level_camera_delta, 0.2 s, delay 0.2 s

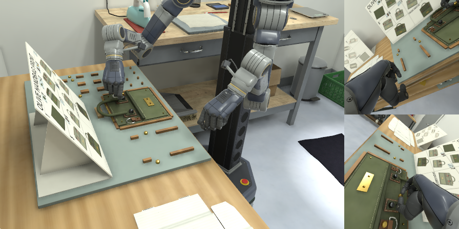R -172 591 1004, 0 100 0, 11 0 -99, 2, tips 18 34 107, 18 57 109, 7 45 62, -10 43 56, -22 42 51. L 151 567 791, 0 100 0, 88 0 48, 11, tips 18 -29 106, 17 -66 108, 6 -44 74, -9 -40 66, -21 -39 59. Base. Camera 640, 2 55 84, 100 -4 0

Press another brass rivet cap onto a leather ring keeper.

R559503419500490500499t501514492i503486491m500499501r500500500l500500500 L500500500500500500501t500500500i500500500m500500500r500500500l500500500 B500500500
